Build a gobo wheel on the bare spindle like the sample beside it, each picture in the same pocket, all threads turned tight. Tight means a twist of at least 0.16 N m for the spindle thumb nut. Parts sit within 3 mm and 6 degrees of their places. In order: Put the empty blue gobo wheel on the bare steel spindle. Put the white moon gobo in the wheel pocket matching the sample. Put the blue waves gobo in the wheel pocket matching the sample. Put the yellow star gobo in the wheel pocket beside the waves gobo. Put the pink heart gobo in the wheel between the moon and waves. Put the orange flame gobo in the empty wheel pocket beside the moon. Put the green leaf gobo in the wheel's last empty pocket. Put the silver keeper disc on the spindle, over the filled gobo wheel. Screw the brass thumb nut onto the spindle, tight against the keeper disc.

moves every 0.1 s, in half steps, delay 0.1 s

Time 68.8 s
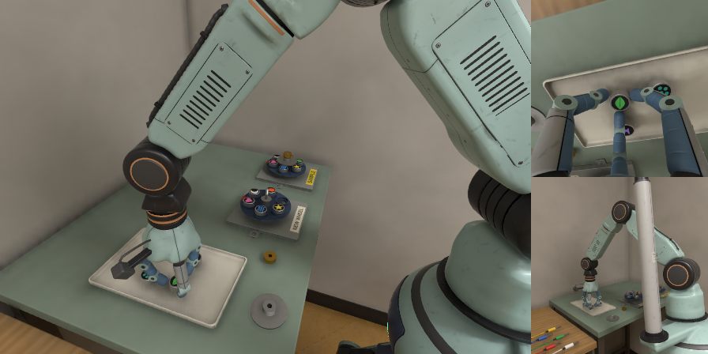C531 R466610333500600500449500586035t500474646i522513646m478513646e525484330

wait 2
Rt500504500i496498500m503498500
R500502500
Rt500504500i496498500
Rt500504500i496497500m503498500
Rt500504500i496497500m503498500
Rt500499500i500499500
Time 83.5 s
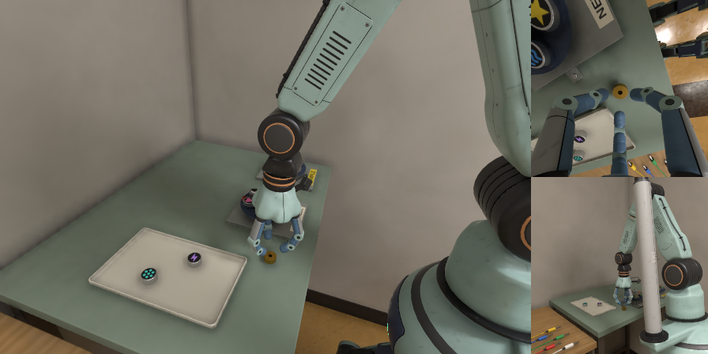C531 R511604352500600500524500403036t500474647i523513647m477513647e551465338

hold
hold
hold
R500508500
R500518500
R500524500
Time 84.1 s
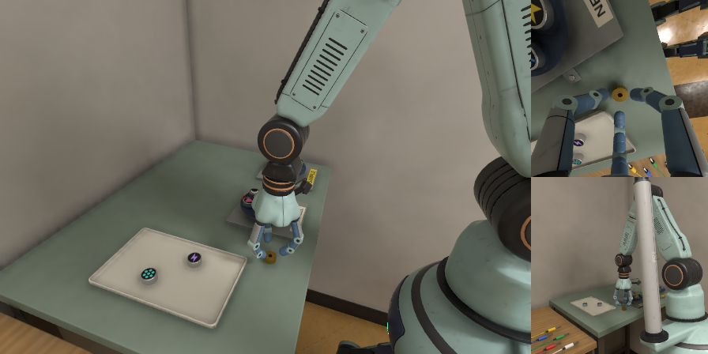C531 R511605352500600500524500403036t500474647i523513647m477513647e549467338

R501526499
R500522500
R500516500
hold
hold
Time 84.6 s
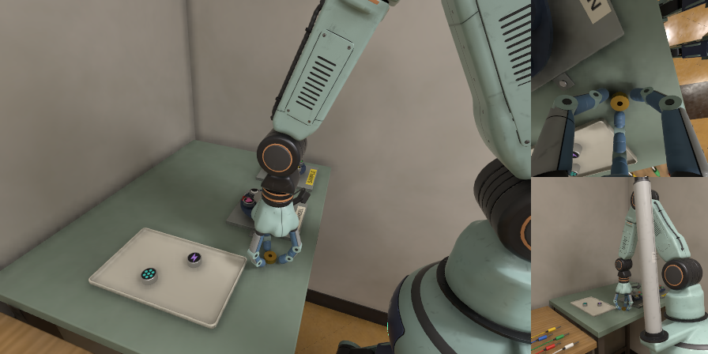C531 R511611352500600500524500403036t500474647i523513647m477513647e545469340

hold
R500502500t500506500i496497500m504497500
hold
Rt500506500i495497500m504497500
Rt500506500i495498500m505498500
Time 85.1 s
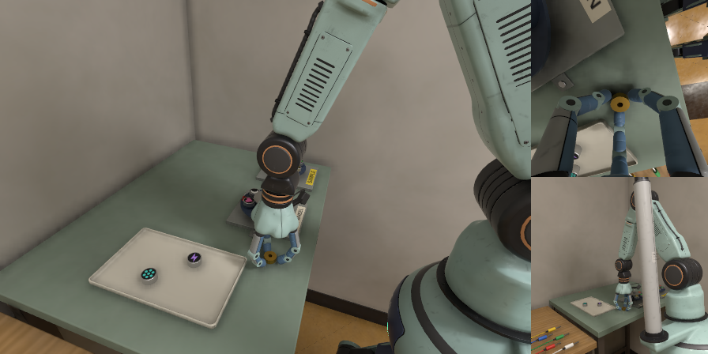C531 R511611352500600500524500403027t500479647i519511647m481511647e545469340

Rt500506500i495498500m505498500
Rt500501500i499500500m501500500
Rt500504497i493496496m507496496
R500498500t500509495i488492493m512492493
R500484503500498500500t500512494i484490491m516491491
R499464514500494500500i485492492
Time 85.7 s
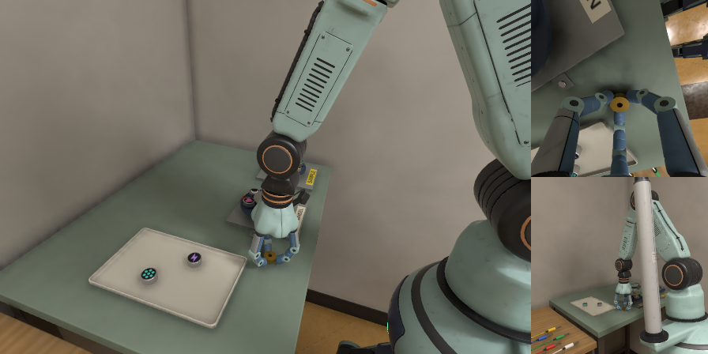C531 R511611352500600500524500403022t500482646i517509646m483509646e546469340

R498434542500486500500
R495414572500478500500
R493414600500474500500
R492426617501474499500
R492456620501474499500
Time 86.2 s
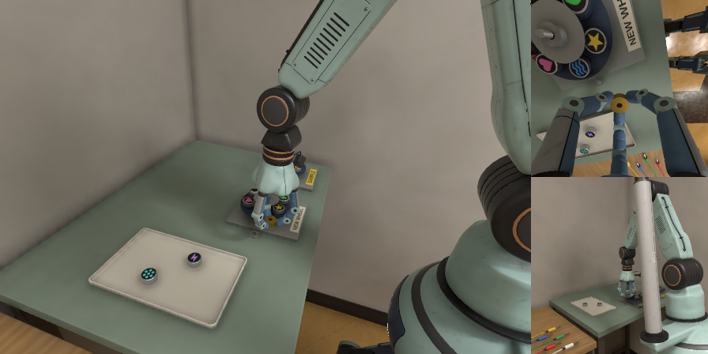C531 R510591370500600500541500409021t500482646i516509646m483509646e558463341

R493484611501474499500
R494498583501476499500
R496502552501482501500
R499504525501490501500
R500506508
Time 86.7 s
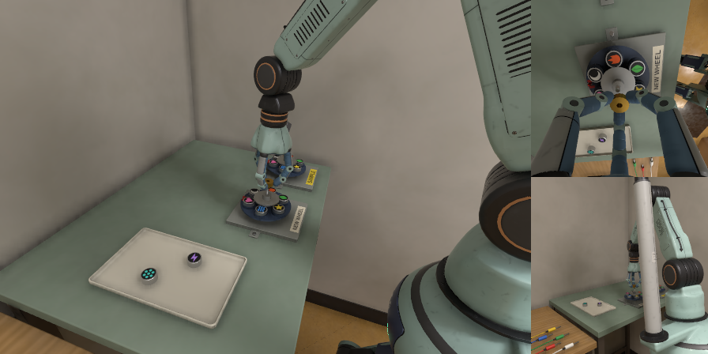C531 R508588392500600500558500419021t500482646i516509646m483509646e556466349

hold
hold
hold
R500502500
R500506500
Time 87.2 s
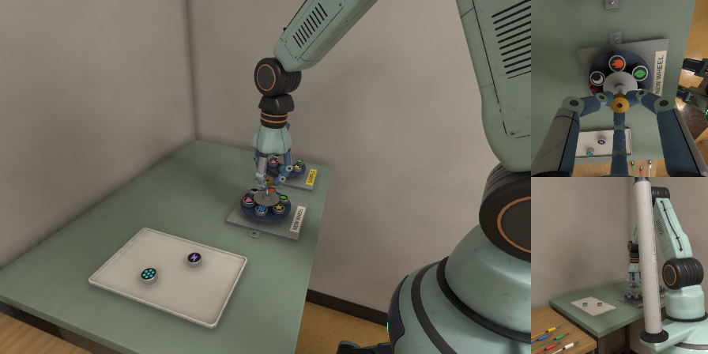C531 R508589393500600500559500419021t500482646i516509646m483509646e555467350

R501508501
R501510501
R501510501
R500510500
R500508500
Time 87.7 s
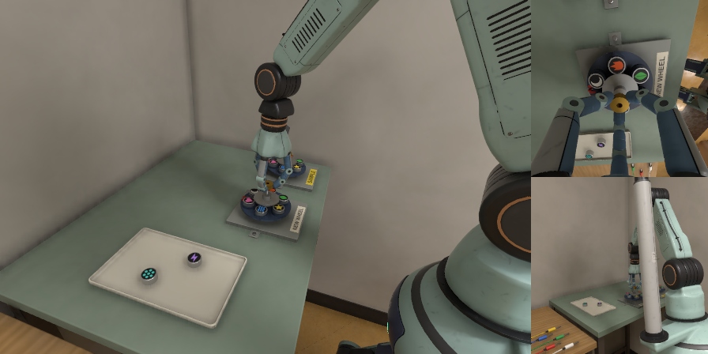C531 R509591393500600500559500419021t500482646i516509646m483509646e554468351

R500510500
R500510500
R500510500
R500508500
hold
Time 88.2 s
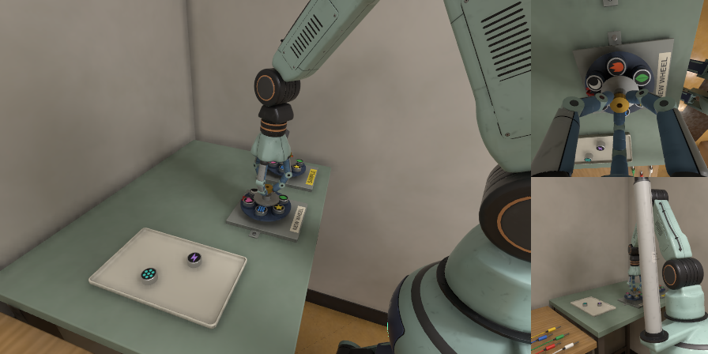C531 R509594393500600500559500419021t500483646i516509646m483510646e553469352

R500502500
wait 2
R500502500500524500500
R500502500500550500500
R500502500500582500500
R501502501500606500500
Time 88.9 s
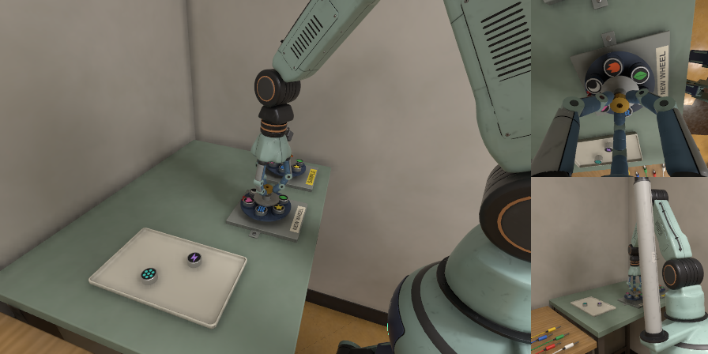C531 R509594393500600500537500407021t500483646i517509646m483510646e553469352

R501502501500618500500
R501502499500620500500i486492493m514490492
R501502499499620501500
R500502500499618501500
R500502500499618499500
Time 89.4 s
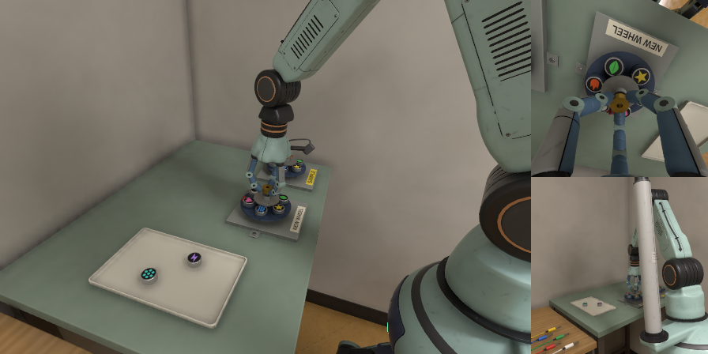C531 R509594393499600500435500424021t500483646i517509646m483510646e553468351

R500502500499620499500
R500502500500622500500
R501502499499620501500
R501502499499620501500
R500502500500620500500
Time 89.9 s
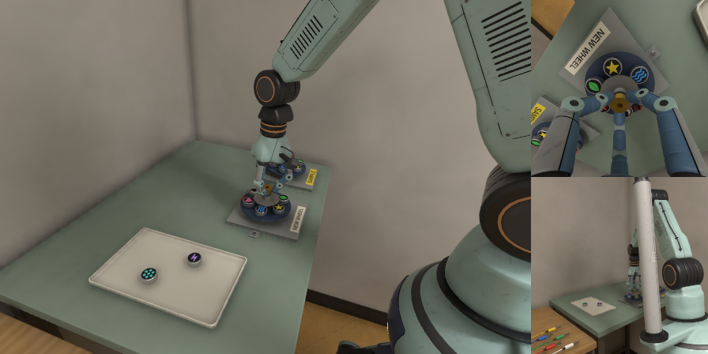C531 R509594392500600500403500524021t500483646i517509646m483510646e553469351

R500502500500620500500
R500502500500620500500
R500502500499620501500
R500502500499620501500
R500502500500620500500
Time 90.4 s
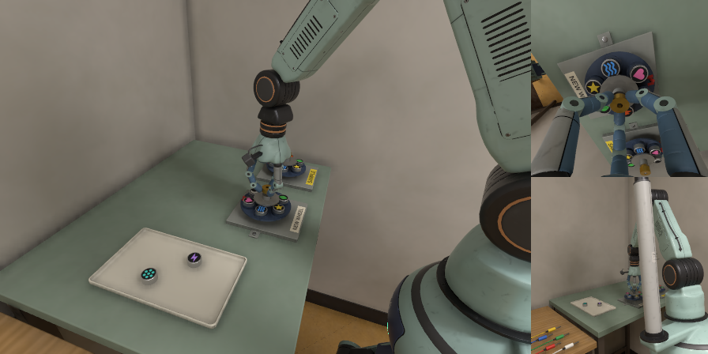C531 R509594392500600500478500598021t500483646i517509646m483510646e553469351

R500504500500620500500i485493493
R500502500500618500500
R501502501499618501500
R501504501499620501500
R500502500500620500500
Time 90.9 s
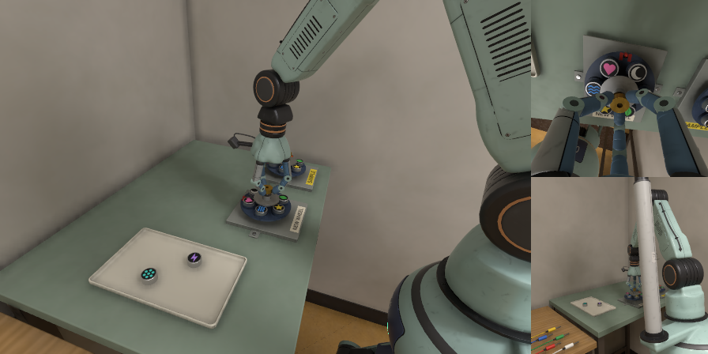C531 R508594393499600500577500563021t500482646i517509646m483509646e553469352

R500502500500620500500
R501502501500618500500
R501502501500606500500
R500504500500588500500
R500502500500552500500
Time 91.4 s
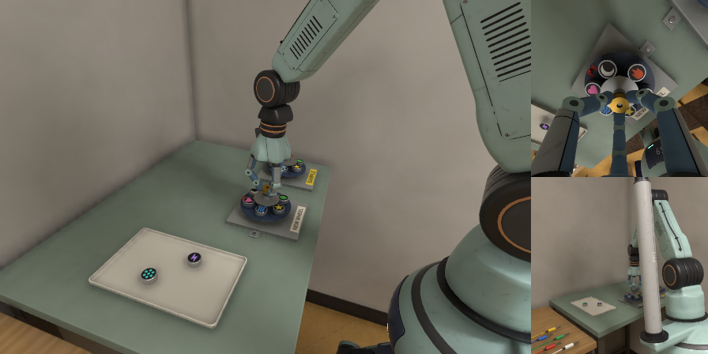C531 R509594393500600501594500465021t500482646i517509646m483509646e553469352

hold
hold
hold
R500500500
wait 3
R500502500500494500500t500507497i491496496m508494496
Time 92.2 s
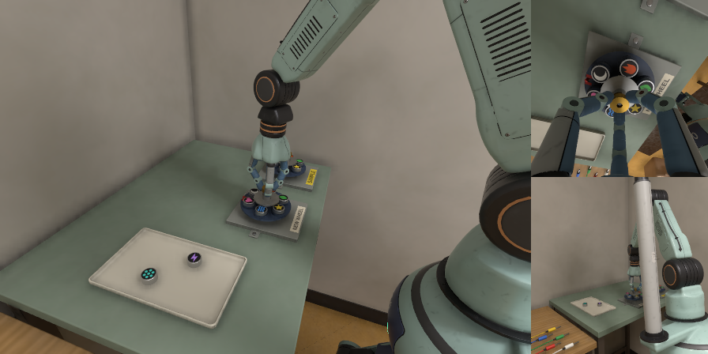C531 R509594393500600501588500452021t500482646i517509646m483509646e553469352

R500504500500488500500t500501499i498499499m502499499
R500504500500476500500t500498500i502501500m499501500
R500502500500458500500t500496500i504501500m497502500
R500502500500426500500i503501500
R500500500500398500500
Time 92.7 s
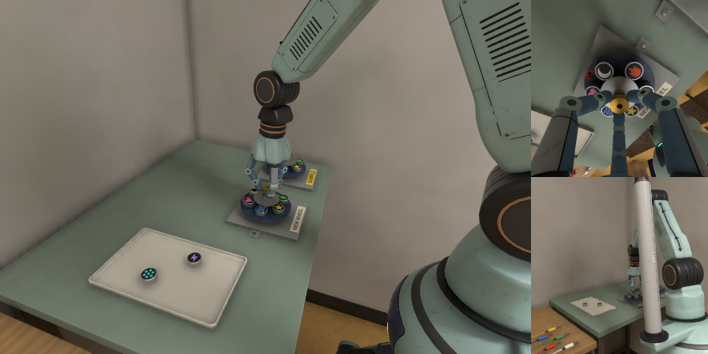C531 R509594393500600500599500485028t500479646i519510646m480511646e553469352

R501498499500386500500t500498500i501501500m500501500
R500496500500382500500i501501500m500501500
R500498500500382500500t500498500
R499498499501382499500
R499500499501380499500
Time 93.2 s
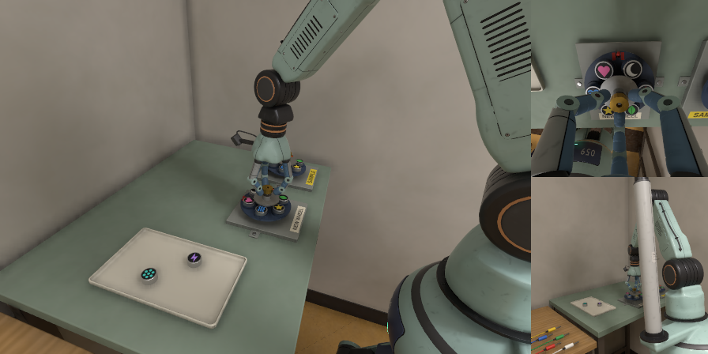C531 R509594393500600500559500581031t500476646i521512646m480512646e553469351

R500500500500382500500
R501500501500382500500
R500500500500382500500m499500500
R500500500500382500500
R500500500501382499500
